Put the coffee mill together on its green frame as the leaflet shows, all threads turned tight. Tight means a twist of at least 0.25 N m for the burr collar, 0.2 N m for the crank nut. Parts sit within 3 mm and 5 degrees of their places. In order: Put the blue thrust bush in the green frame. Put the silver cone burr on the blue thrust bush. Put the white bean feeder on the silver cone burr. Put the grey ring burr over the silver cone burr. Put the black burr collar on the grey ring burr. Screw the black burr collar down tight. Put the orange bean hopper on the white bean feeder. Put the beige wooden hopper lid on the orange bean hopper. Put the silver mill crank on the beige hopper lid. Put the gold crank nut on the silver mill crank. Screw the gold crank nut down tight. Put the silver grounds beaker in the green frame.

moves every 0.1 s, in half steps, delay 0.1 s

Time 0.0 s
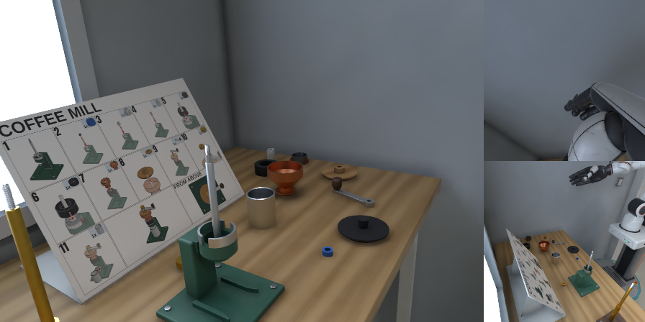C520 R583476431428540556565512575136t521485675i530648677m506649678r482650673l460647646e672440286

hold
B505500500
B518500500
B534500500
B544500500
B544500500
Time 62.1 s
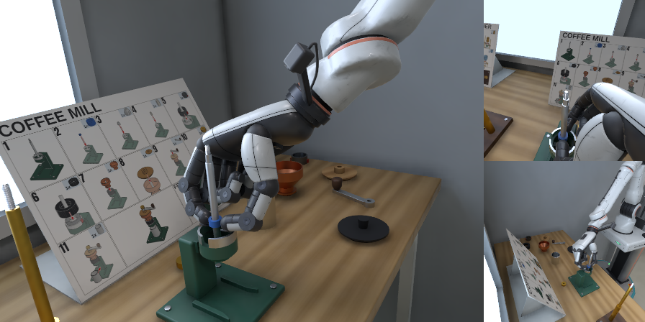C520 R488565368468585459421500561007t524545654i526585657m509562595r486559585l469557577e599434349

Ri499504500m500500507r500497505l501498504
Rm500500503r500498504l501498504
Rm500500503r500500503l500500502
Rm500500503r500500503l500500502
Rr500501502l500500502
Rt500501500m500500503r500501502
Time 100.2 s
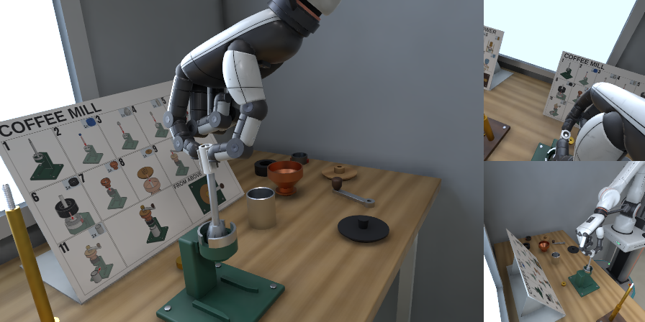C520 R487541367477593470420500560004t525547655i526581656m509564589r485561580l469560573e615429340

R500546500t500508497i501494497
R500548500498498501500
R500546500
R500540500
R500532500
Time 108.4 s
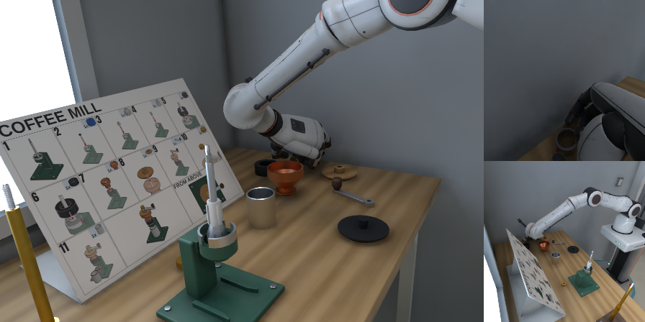C520 R536593504502578562600500497034t521528662i522605664m509562605r486557594l470556585e566496396

R501502497500498500500
Rm500500501
Rt501502495i501498495
Rt502505493i502495493
hold
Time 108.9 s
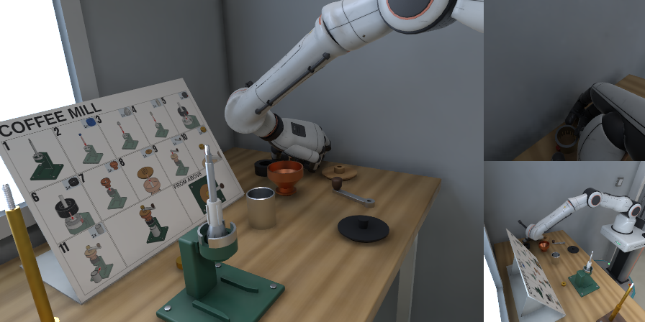C520 R536595504501578562600500498033t522529661i522604662m509562606r486557594l470556585e566496396

Rt501503497i501496497
Ri500496499
Rt500502500i500495500
Rt501502500i500500501
Ri500501500
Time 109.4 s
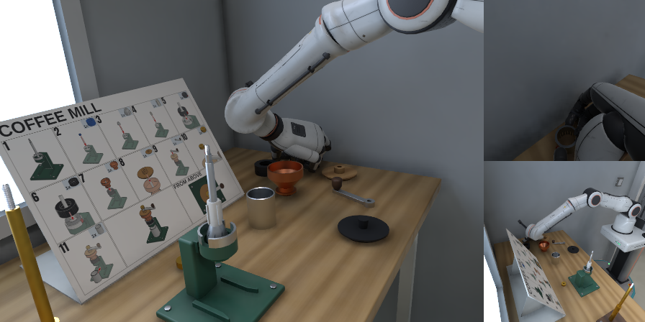C520 R536595504501578562600500498025t523534654i524598656m509562606r486557594l470556585e566496396

Rt501505499i501496498m500500499r500501499l500500499
Rt500509498i501491497m500499495r500500496l501500496
R502498499t501511497i502489496r500500496
Rm500500495r500500496l501501496
Rt501511497m500500495r500500496l501501496
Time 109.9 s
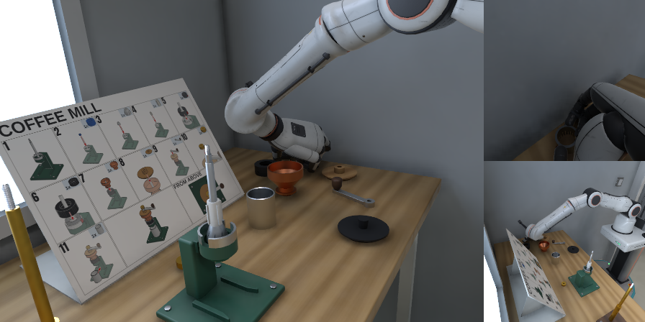C520 R536595504501578562600500498021t524536655i524596656m509561602r486557591l470556581e566496396

Ri501490497r500500496
Rm500500496r500501496l500501497
Rm500500496r499501496l500501497
hold
Rm500500496r499501496l500501497
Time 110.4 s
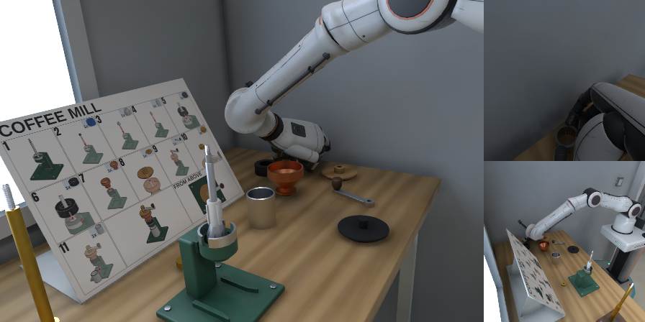C520 R536595504501578562600500498020t524537655i524596656m509561595r486558584l470558576e566496396

hold
Rm500501497r500502498l500501498
hold
Rm500502499r500502499
hold
R501488497
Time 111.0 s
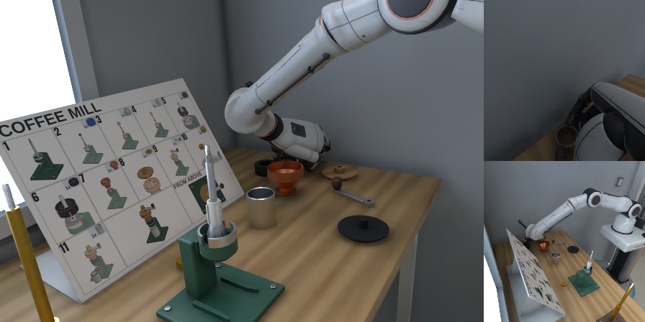C520 R536595504501578562600500498021t524537655i524596656m509563589r486560580l469559573e566496396

R500470496
R497448482500496500500
R494434457500488500500
R487430434500480500500
R483436417500476500500
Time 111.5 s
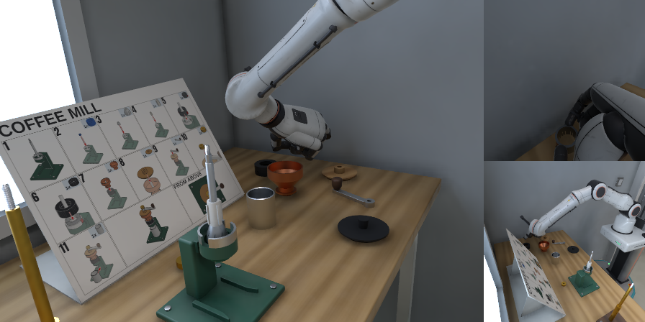C520 R535584498497578563600500505021t524537655i524596656m509563589r486560580l469559573e568484392

R483444410499474498500
R483446410499474498500
R482444408498474501500
R482444408497474499500
R482444408497474499500
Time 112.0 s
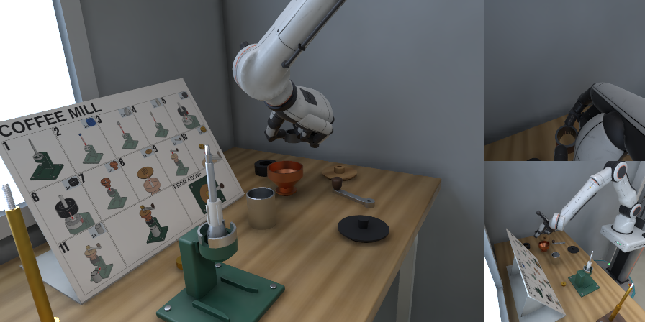C520 R528568473480577560595500531021t524537655i524596656m509563589r486560580l469559573e575457375

R481446411497474499500
R481446411500472500500
R480448409500472500500
R480452409497472499500
R480456409497472499500
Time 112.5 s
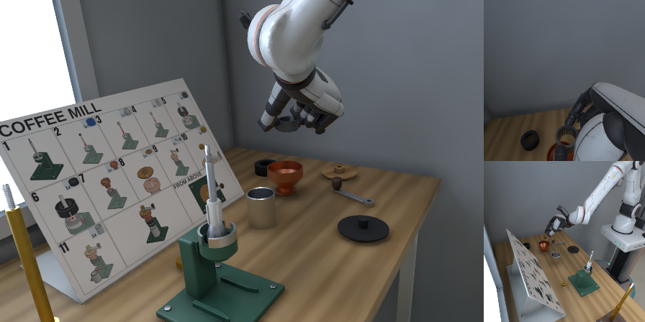C520 R522555450467577554585500552021t524537655i524596656m509563589r486560580l469559573e587441357

R479458407500470500500
R479460405500470500500
R476466404498470501500
R475470402498468501500
R475472402497468499500
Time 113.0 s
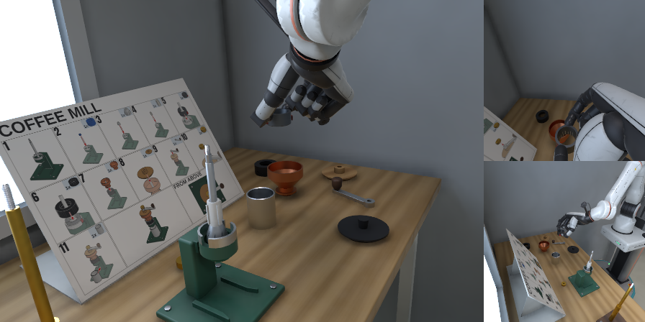C520 R514543421452578541565499576021t524537655i524596656m509563589r486560580l469559573e603432344

R475476402498468501500
R475478402498468501500
R475480401498466501500
R473480401498466501500
R473480403498466501500
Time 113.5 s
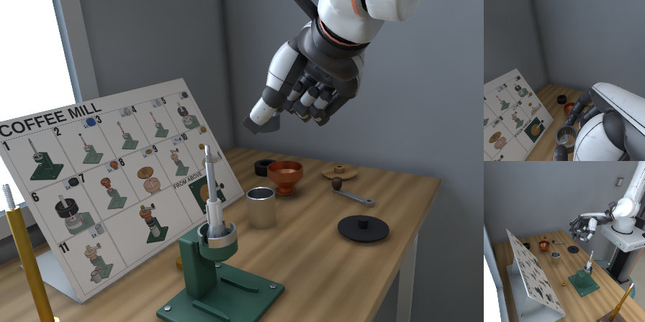C520 R506537393442578526540499592021t524537655i524596656m509563589r486560580l469559573e616429337

R474480405498468501500
R474480409498470501500
R478484425497474499500
R484488446497480499500
R490490469498488501500
